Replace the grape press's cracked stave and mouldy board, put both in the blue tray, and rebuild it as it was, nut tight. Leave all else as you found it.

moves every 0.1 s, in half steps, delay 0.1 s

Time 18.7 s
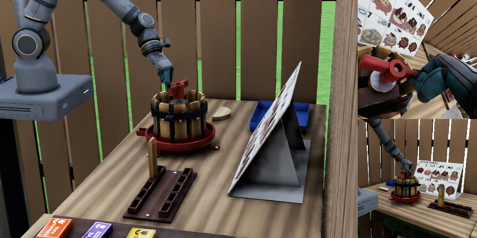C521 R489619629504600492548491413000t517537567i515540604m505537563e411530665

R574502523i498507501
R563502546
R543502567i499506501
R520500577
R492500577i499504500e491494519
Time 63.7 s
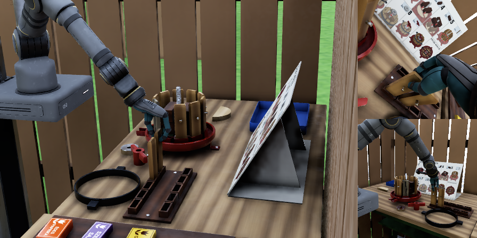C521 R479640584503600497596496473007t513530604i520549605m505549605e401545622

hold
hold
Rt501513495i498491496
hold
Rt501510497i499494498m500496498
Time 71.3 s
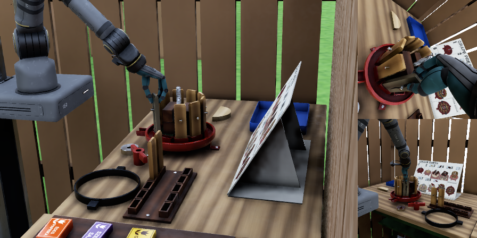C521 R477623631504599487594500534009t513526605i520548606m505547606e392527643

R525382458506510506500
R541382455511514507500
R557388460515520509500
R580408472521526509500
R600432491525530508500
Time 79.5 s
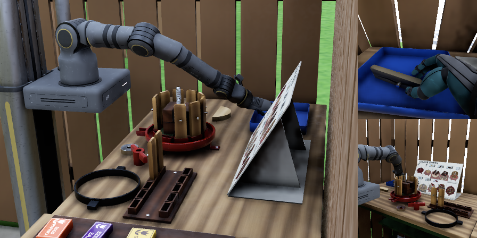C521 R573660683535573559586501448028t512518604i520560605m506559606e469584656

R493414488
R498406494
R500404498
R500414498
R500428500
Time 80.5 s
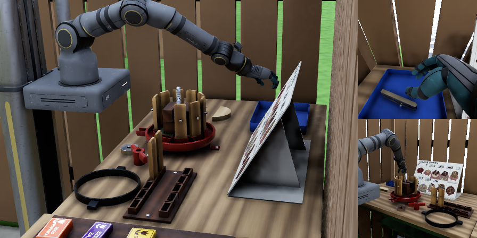C521 R572634681535573559586501448028t512518604i520560605m506559606e465562657

B494494500
B484484500
B472473500
B464465501
B460461501
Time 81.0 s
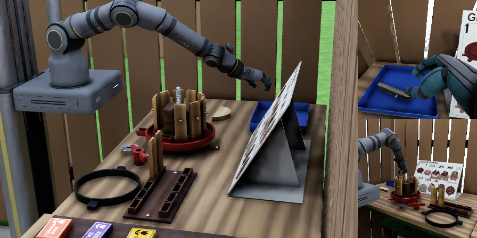C521 R559634674535573559586501448028t512518604i520560605m506559606e452562650

B461462501
B465466500
B472473500
B483484500
hold
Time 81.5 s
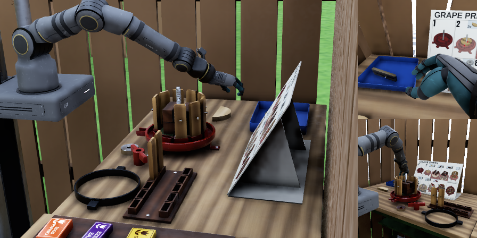C521 R538633663535573559586501449028t512518604i520560605m506559606e432562640

hold
hold
hold
hold
hold
R480490493494498504500
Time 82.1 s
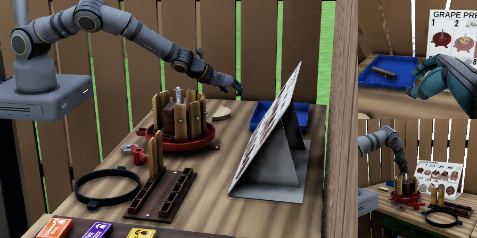C521 R539634664535573559586501449028t512518604i520560605m506559606e432562640

R455478485486494507500
R424462477477490512500
R404456472469488516500
R390454469465488518500
R384456468463486519500
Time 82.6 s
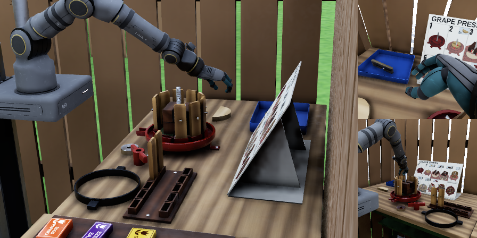C521 R525627660526583549589500454028t512518604i520560605m506559606e422544643

R381458466461486519500
R379460466461486519500
R379462466461486517500
R379468464461486517500
R381478462461484517500
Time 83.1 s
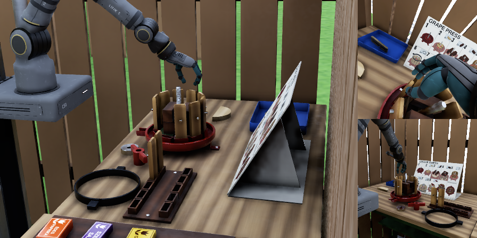C521 R499618652511596525593499463028t512518604i520560605m506559606e403527655

R385494462461484517500
R407522464469488512500
R432548473477490510500
R463564482486494507500
R483566491
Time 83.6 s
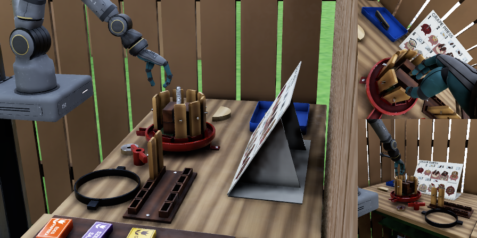C521 R478621644501600502596499472028t512518604i520560605m506559606e395523661

R496560496
R500552498
R500536500
hold
hold
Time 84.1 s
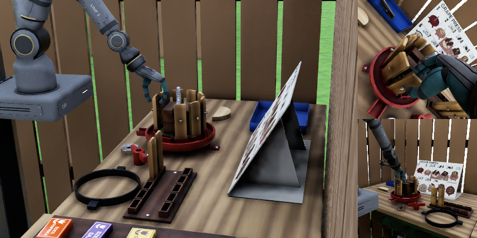C521 R476632643500600500596500473028t512518604i520560605m506559606e402526662

hold
Rt500502501i500497500m500496500
Rt500508501i500491500m500494500
Rt500511500i500494500m500494500
Rt500506500i500494500m500494500
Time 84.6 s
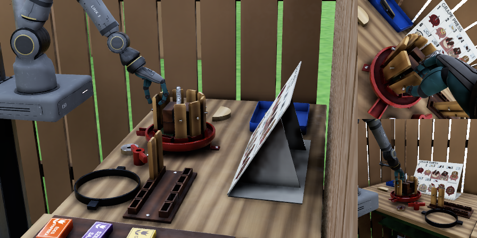C521 R476632643500600500596500473017t512525605i520553606m505554606e402526662

Rt500502499i500498499m500498499
Rt501511496i499493498m500494497
Rt500502500i500498500m500498500
Rt501509497i499496499m500495498
Rt503522490i498489496m499489495
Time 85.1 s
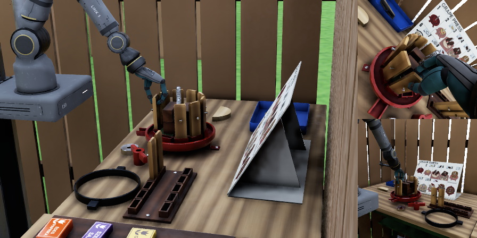C521 R476632643500600500596500473009t512529604i520550605m506550605e402526662

Rt505533481i497484492m499484491
Rt504529484i497485493m499486492
Rt504527486m501486493
Ri498485494
Rt502524488i499486494m498487494
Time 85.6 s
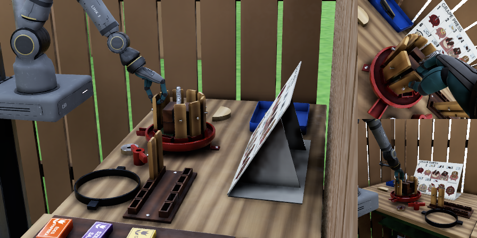C521 R476632643500600500596500473006t513531603i519550605m507549604e402526662

Rt502522490i499488495m498489495
Rt501519492i498490496m498490495
R500498498t501516494i498491497m499491496
R500478500t501515494i499492497m499492496
R500452498t501514495m499493497
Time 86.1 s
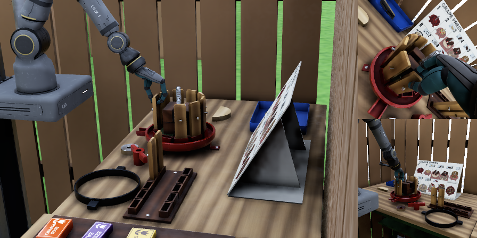C521 R476631643500600500596500473007t513530604i520550605m506550605e401525662

R492424497498500504500t500514495
R481408489497500508500i499493498
R463412464493500511500
R450430437491500513500t501516493i498492497m500492496
R445458405491500513500
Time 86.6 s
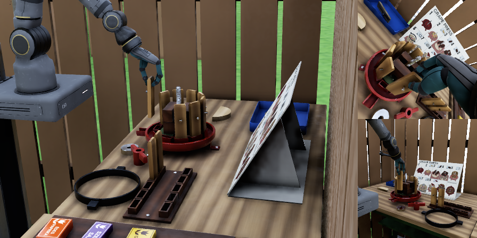C521 R471614638495600496596504473007t512530604i520549605m505550605e386521663

R450478385493500513500
R459494370495500510500t502519493i499491497m499491496
R469502364497500508500t503522491i498490496m499489495
R478508361496500506500t503523490i498489496
R484512361496500504500t502521491i498490496
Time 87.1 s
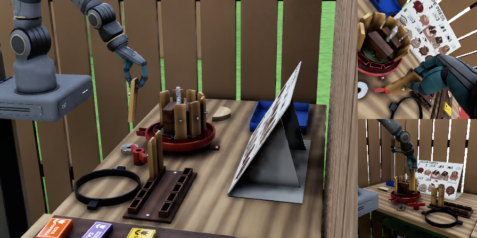C521 R462611610487599493595510472006t512530604i519549605m505550605e388522658

R492518360496498504500t502519492m499490495
R501522362t502517494i499491497m499491496
R509528363498500502500t502516494i499492497
R517532367500500502500t502515494i499493497m500492496
R527542372500500504500t501514495m500493497
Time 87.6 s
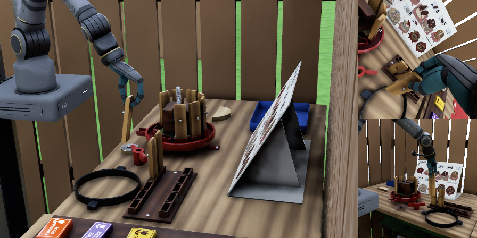C521 R462615580485599492595513473007t512530604i520549605m505550605e400530641

R540554379502500504500t501513496i499494498
R555570402502502504500t501514495
R565580429502502504500i498493498
R564578468502502506500
R554564496502500506500t501513496i499494498
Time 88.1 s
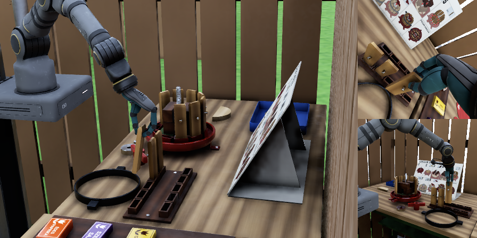C521 R473630560481598495595517472007t512530604i519549605m506550605e413550625

R535540508500500504500
R517518507t501512496
R506506504m499494497
R502502502t501510496i499495498
Rt501510497i499496498m499495498
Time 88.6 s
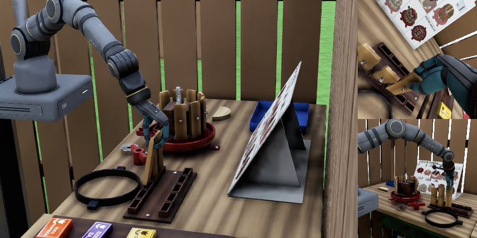C521 R477634561479598495594519472007t512529604i520549605m505550605e417555624

hold
R502504500498506500500t502514495i499494498m500493497
R502508500498510502500t502517493i499492497m500492496
R502510500
R504510500i498491497m499491496
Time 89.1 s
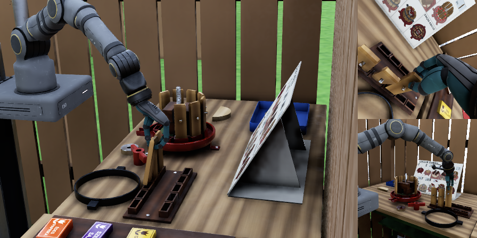C521 R478635561478597495593519468007t512530604i520549605m506550605e418555625

R508508503
R511508507t502517494m499490496
R502508506502500494500
R490508501503500486500m500491496
R474510494504500476500t501516494i499492497m500492496
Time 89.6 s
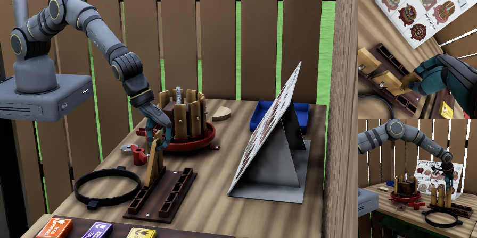C521 R479637561481598496593517468007t512529604i519549605m505549605e417555625

R465514490506500472500t501513495i499494498m499494497
R467514490506500474500t501512496
R473512492505500480500t501510497i499495499m499495498
R484512495503500488500
R492514499i500495498
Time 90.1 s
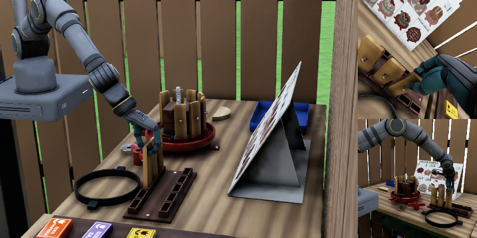C521 R473639560498600500595502469008t512529604i519549605m505549605e406552618

Rt500509497
Rt500508497i500497498m500496498
Rt500507498i499497499
Rt501510497i499496499m500495498
Rt501515495i499493498m500493497
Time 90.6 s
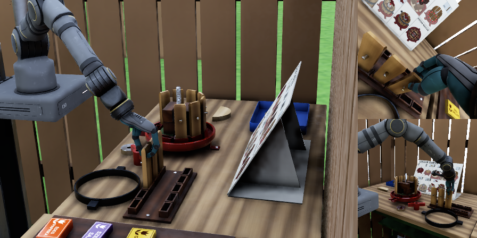C521 R473640560499600500595501468008t512529604i520549605m505549605e405553617

Rt501513496i499494498m500494497
Rt500504499i500498499m500498499
Rt500499500i500501500m499500500
Rt500498500i500502500m499501500
Rt500498500i500503500m500502500
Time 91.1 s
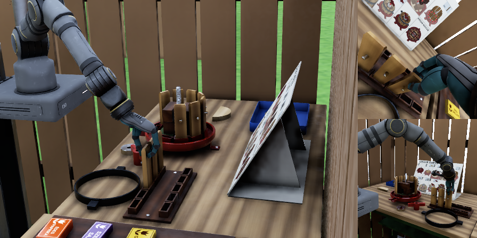C521 R473640560499600500595501468010t512527604i520550605m505550605e406553617

Rt500498500i500503500m500503500
Rt500495500i500506500m500506500
Rt501493500i500507500m500508500
hold
hold
